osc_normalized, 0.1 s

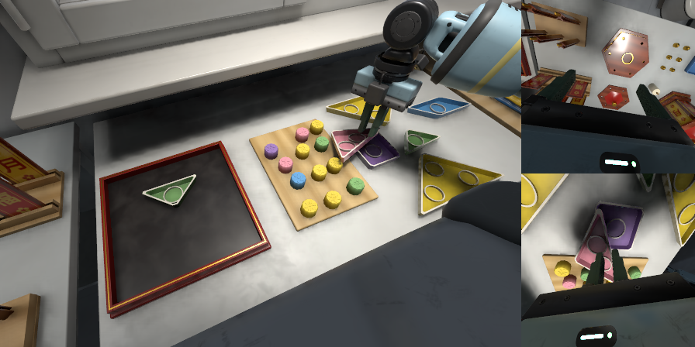R 478 -408 74, -16 8 -98, -93 -36 12, 15. L 405 561 307, 0 0 -100, 0 100 0, 110. Base. Head -23 55. Camera 212 -28 455, 53 -22 -82, -39 -92 0

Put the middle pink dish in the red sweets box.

[-0.015, 0.001, -0.035, -0.016, -0.002, 0.002, 0.73, 0.000, 0.000, 0.000, 0.000, 0.000, 0.000, -1.00, 0.000, 0.000, 0.000, 0.000, 0.000]
